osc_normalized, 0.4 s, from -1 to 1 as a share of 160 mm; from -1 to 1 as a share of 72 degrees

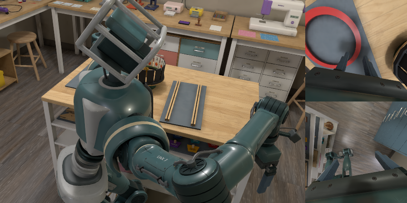R 343 -337 254, 0 0 -100, 0 -100 0, 110. L 213 797 76, 1 0 -100, 33 -95 1, 42. Base. Camera -115 -772 835, 28 78 -55, 95 -29 7

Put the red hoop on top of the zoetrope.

[0.000, 0.000, 0.000, 0.000, 0.000, 0.000, -1.00, 0.005, -0.007, -0.050, 0.000, 0.000, -0.014, 0.24, 0.000, 0.000, 0.000]
